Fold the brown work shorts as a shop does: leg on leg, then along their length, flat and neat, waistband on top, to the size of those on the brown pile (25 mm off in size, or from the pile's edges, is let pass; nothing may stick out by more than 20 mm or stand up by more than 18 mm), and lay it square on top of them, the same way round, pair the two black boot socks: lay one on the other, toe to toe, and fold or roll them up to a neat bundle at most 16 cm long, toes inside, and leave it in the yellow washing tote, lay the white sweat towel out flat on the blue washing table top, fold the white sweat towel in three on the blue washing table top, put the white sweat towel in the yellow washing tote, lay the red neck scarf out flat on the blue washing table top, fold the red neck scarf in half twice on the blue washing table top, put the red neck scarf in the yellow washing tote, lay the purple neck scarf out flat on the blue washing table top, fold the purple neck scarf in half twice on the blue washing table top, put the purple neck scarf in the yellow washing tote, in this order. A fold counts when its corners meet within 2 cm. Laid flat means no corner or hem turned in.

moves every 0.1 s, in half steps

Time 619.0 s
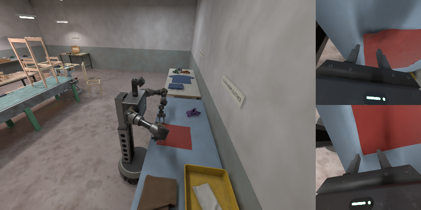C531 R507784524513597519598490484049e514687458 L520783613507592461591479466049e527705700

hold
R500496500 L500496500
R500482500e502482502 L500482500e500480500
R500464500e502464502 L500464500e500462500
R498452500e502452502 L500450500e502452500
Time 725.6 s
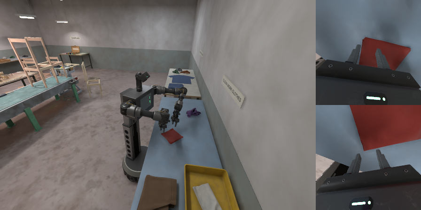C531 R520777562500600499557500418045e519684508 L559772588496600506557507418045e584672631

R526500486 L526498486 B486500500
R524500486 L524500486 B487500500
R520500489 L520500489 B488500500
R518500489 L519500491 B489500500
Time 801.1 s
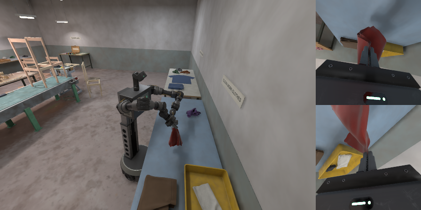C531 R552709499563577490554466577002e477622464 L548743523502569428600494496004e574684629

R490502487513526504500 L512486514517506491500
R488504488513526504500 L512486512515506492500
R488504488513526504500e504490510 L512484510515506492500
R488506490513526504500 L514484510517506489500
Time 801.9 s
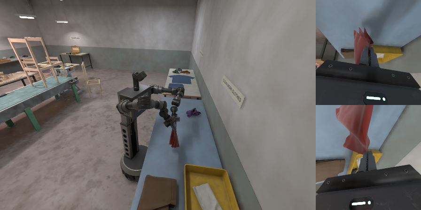C531 R548712494553583483579459545002e478621466 L554736527506582444597482485004e574666622

R489512494513526504500 L513480508517506491500
R489512492513526504500 L513478506517506489500
R489512494513526504500 L511478504515506490500
R489510496513526504500 L511480504515506490500
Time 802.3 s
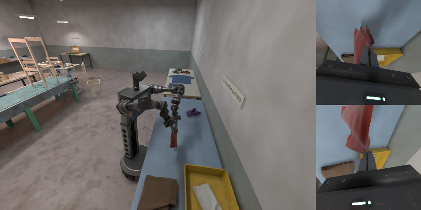C531 R545714493548586481587458526002e479622466 L556732529510588453595478479004e573658617

R491510497513526504500 L511480504515506492500
R493508497511526504500 L509480505515506492500
R494508499513526504500e505500507 L509482503517506489500
R494508501513526504500 L506484501517506489500
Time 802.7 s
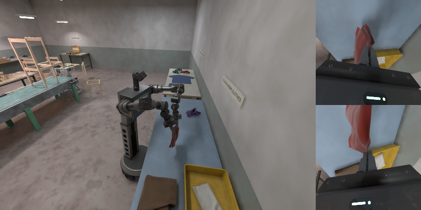C531 R544716492541589481591459505002e480623467 L558728530514591462592474472004e570651611

R494508501513526504500 L506482501515506490500
R494508501513526504500 L506482501515506492500
R496506501511526504500 L508484501515506492500
R496506501511526504500 L508484501515506490500e479466467
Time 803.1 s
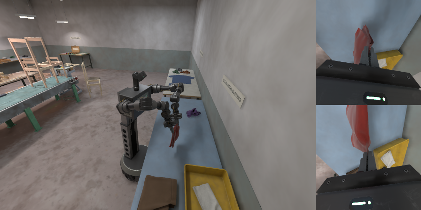C531 R543718492535592481591462484002e481624467 L560725530519594471589472465004e567646605

R496506503512524502500 L506484499515506490500e474460466
R496506501512524502500 L504484499515506490500e472460466
R496504499511522502500 L502486500515504492500e475468470
R496504501511520504500 L504486499513504494500e476470474
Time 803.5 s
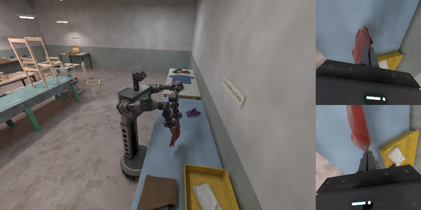C531 R542719492531594484587466466002e482626467 L561721529524595480586469459004e562638598

R498504502509516503500 L504490499509504494500e478472477
R498502502507514503500 L502492500507504495500e481474483
R498500502504510501500 Le484478486
L500498500504502497500
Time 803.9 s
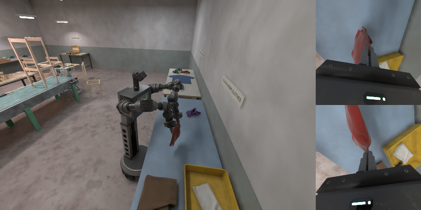C531 R542720493527595485584469455002e482627466 L562720529527595485584469455004e557633594

R500500500500502500500
hold
hold
hold
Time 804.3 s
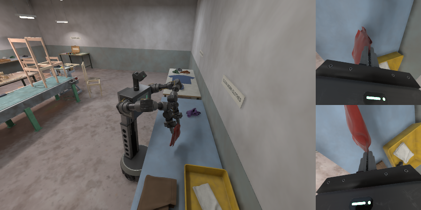C531 R542720493527595485584469455002e482627467 L562720529528595486583469454004e557632594

hold
hold
hold
hold
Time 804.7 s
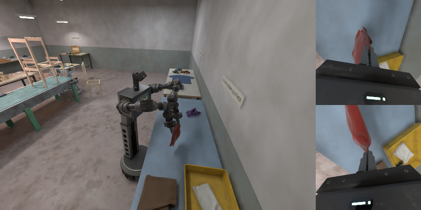C531 R542720493527595485584469455002e482627467 L562720529528595486583469454004e557632594

R498500498 L501500504
R497500494 L503500506
R497500494 L503498506
R497500494 L503498506
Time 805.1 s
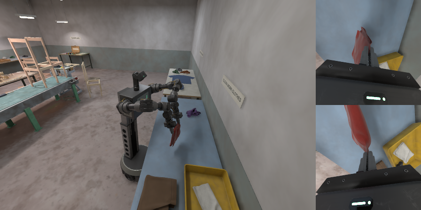C531 R542720492527595485584469455002e482627466 L562720530527595486583469454004e557632595

hold
R498498498
hold
hold
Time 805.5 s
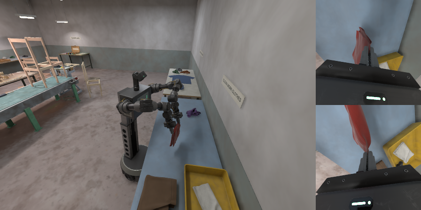C531 R541720492527595485584469455002e481627465 L562720530527595486583469454004e557632595

hold
hold
hold
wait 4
R502502498 L502502500
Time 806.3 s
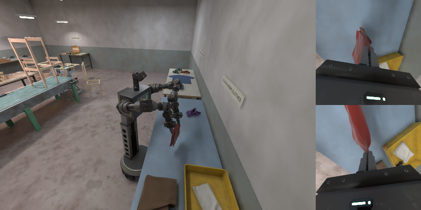C531 R541720491527595485584469455002e481627465 L562720530528595486583469454004e557632595

R506502497 L506502499
R511506494500500498500 L512504496498500498500
R517508493497500496500 L517506491497500496500
R523512490497500494500 L522512488497500496500
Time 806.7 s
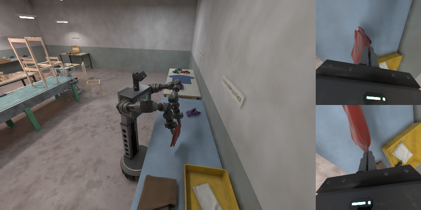C531 R544721490529595485583468455002e482628465 L565721529529595485583467455004e558633595

R529514489497500494500 L528514487497500494500
R536518486497500494500 L534518486497500492500e501512492
R540522485497500492500 L540522484497500492500e500514490
R543526487496502490500 L542524483495500493500
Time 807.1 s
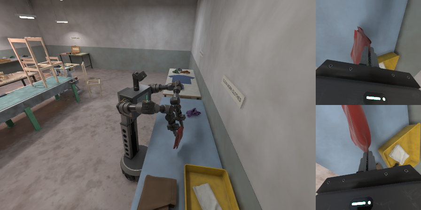C531 R551725487533593483582463456002e485632466 L572725526533593483582463456004e558636593

R543528487494500491500 L544526485494500491500
R544528487494500491500 L543528487494500491500
R543528489494500491500e520524513 L541530487494500491500
R541530487496500490500e520526513 L541532489494500491500
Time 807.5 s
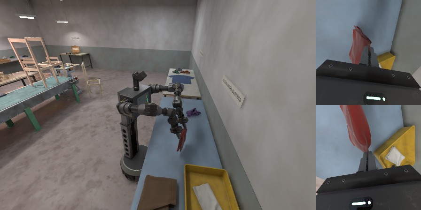C531 R561731485538590479579457457002e490638468 L581731523538590479579456457004e560642592

R541532489496500490500 L539532490496500490500
R539534492496500490500 L539532492496500490500
R540534494494500491500 L541534491494500491500
R538534496494500491500 L540536496494500491500
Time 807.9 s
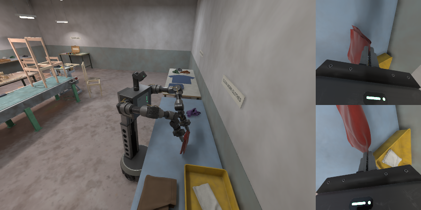C531 R569738483544587476576451459002e494645471 L590739521544587477576450459004e561648591

R535536501494500491500 L535536501494500491500
R519540507494500489500 L519538507494500489500
R502540512494500487500 L504540512494502489500e507522505
R482536515494500487500e498540486 L482536515494502489500
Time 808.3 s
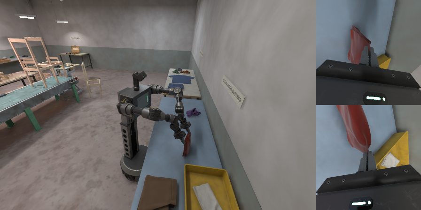C531 R572747484550582473572443461002e497652473 L593747523550582473572443460004e563655592

R468530515494500489500e495536483 L468528515494500489500
R462526516496500490500 L462526518494500489500
R462526518494500491500 L460528518494500491500
R462530518494500491500 L463530520494500491500
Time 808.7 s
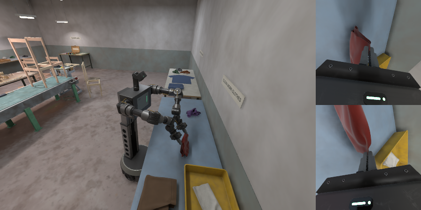C531 R565753488556577470568437463002e496658470 L585753526556577470568437463004e563658592

R467532519494500491500 L466532518494500489500
R468534517494500489500e502540500 L468534517494500489500e499540496
R468534517494500489500e499554496 L468534517494500489500e502550502
R468534517494500489500 L468534517494500489500e500552498
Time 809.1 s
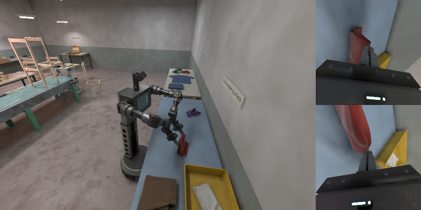C531 R558760492561572467563430466002e496667470 L579759530562571467563430466004e563666592

R468534517494502489500 L468536517494500489500
R468536517494500489500 L470536517494500489500
R470536517494500489500e497562509 L470536517494500489500e489558492
R470538517492500487500e492574503 L470536515494500487500e489574494
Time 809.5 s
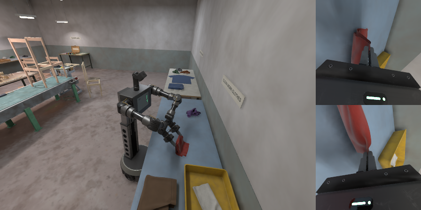C531 R552767495567565464557424469002e497677471 L573767533567565464557424469004e562676590

R472538515494500487500e491572507 L472538515494500487500e485572496
R474536514494500489500e494562513 L474538514494500489500
R474536514494500491500e495556517 L474536514494500489500
R476532512494500491500 L476532512494500491500
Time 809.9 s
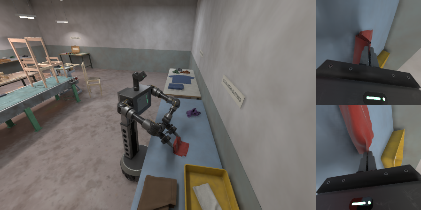C531 R546775498572558461551419472002e496690473 L567775536572558461551418472004e558690589

R479528509494500491500 L479528509497500492500e481560507
R485524508 L485522508497500492500e488556514
R489518506497500494500 L489518508e491546518
R493512505 L493512505497500496500e494532515
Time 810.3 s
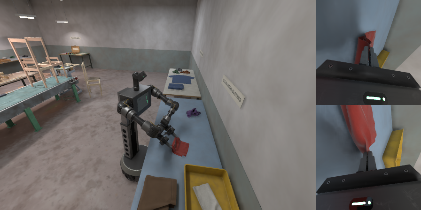C531 R543779500574554460547416474002e494698475 L564779538574554460547416474004e556701591

R494508503 L495508505e496522515
L498504502500500498500
R498500500
hold
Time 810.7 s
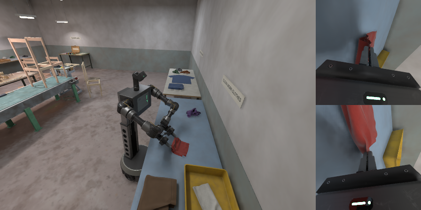C531 R543780500574554460547416474002e494699476 L564780538575553460546415474004e555704592

hold
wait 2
R498500502 L498500500
R494502503500500498500 L494500503e499520520
R487504506 L487502506500500498500e497542533
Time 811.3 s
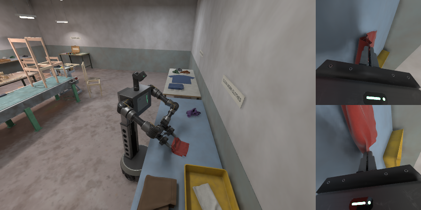C531 R542780500575553460547415474002e493701475 L563780538575553460546415474004e556705594

R481504509498500498500 L482504511498500498500e490556540
R478504512497500496500 L476506514497500496500e485566547
R474506512 L474506514497500496500e484566551
R474506512497500496500e464542488 L474506514497500496500e485552543
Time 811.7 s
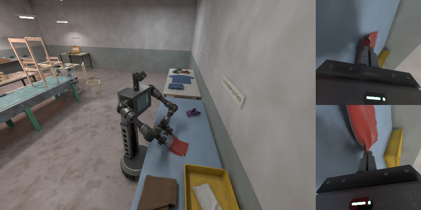C531 R538781502575552459545414475002e487710473 L559781541575552460545415475004e553718603

R478504514 L480504511497500496500e489534530
R485502508 L485502508e495518519
R493502505500500498500 L491502506e500508510
R496502503
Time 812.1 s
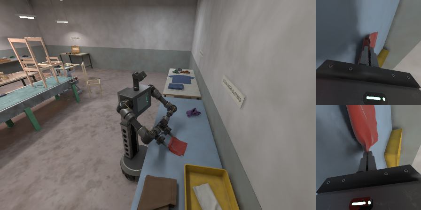C531 R535782504576550459544414476002e482715472 L555782543576550459544414476004e552723608

hold
hold
hold
R502494498500500500512
R506488497500500500526
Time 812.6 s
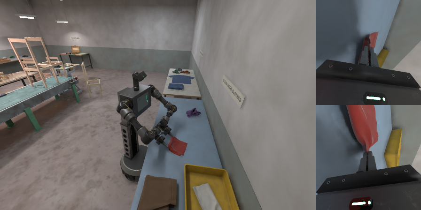C531 R534781504576550459544414476002e482715472 L555782543576550459544414476004e552723608

R508486497
R508486497500500500534
R506488497
R504490497
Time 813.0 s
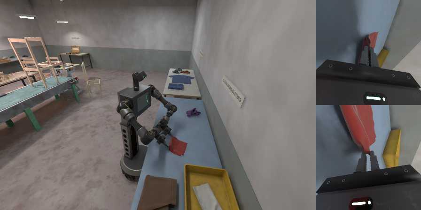C531 R536779503576550459544414476019e481715470 L555782543576550459544414476004e552723608

hold
hold
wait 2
R500498500
R498496502502500502500
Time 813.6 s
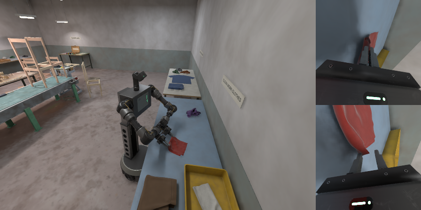C531 R536778503576550459544414476036e481715470 L555782543576550459544414476004e552723608

R495494505503500504500
R491492506503500508500
R487490508506500509500
R487486508508500511500
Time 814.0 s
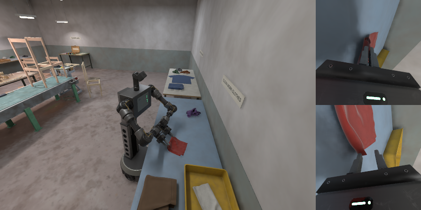C531 R535777505573555460548417473036e475719467 L555782543576550459544414476004e552723608

R489484510509500517500
R491482507511500520500
R493484505511498520500e393602539
R497482505511498518500e402602574
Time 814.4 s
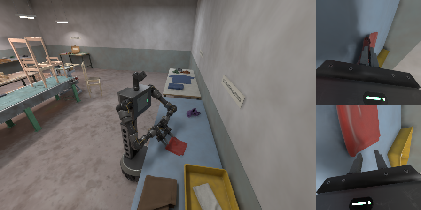C531 R533773506565568465560427467036e455738471 L555782543576550459544414476004e552723608

R501480504511500518500e414604619
R500482502511500520500e436596660
R498486500510500523500e472566668
R500490500510500523497
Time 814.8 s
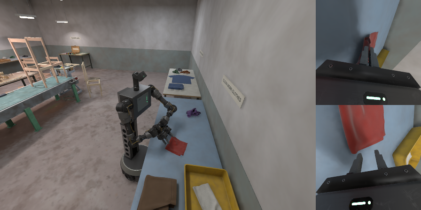C531 R533771506553580472570440462036e441757502 L555782543576550459544414476004e552723608

R502492500509502521500
R504492501509502519500
R507494503508500515500
R507496503506500511500
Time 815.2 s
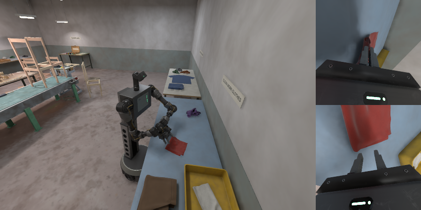C531 R533770505541588478578453458033e448758522 L555782543576550459544414476004e552723608

R507496503503500508500e520494509
R504498501503500506500e510496498
Re505498495
hold
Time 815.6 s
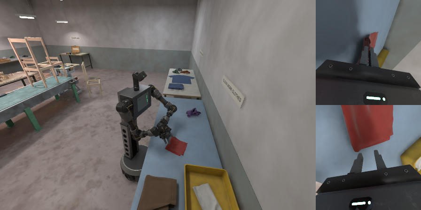C531 R534769506537591480580458457033e450757524 L555782543576550459544414476004e552723608

R500498500
hold
hold
R500498498 L502496500
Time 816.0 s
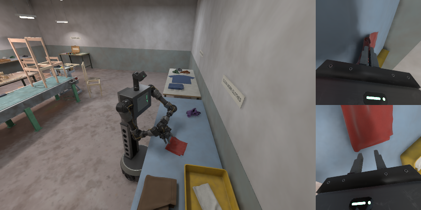C531 R534769506537591480580458457033e450757524 L555782543576550459544414476004e552723608

R499494496497500496500 L504494497
R496490490495500493500 L505488495e511490502
R494486485494500489500 L509484493e513484504
R493482479494500485500 L513478492e517482505
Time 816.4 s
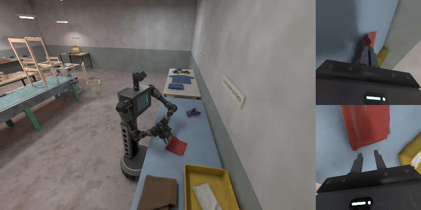C531 R533767504542588478578453458033e448758521 L557780542576550459544414476004e553721609

R493478471491500481500 L517472489e517480507
R492474465486502478500 L520466487e520478511
R491474459486502476500 L522464484e520478511
R493478455490498473500 L524464484e517480507
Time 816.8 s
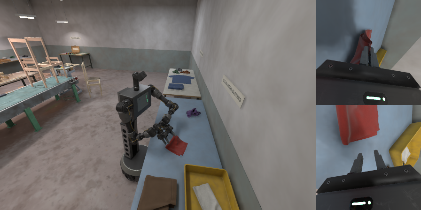C531 R532762497554579470569438462033e441758508 L560773539576550459544414476004e557717611

R494480452494496475500 L526464484500502498500e512480502
R493484455498496476500 L524466484e510484500
R495484458500496478500e461434330 L522470486e508488501
R506482477501492482500e483392304 L518476489e506490501
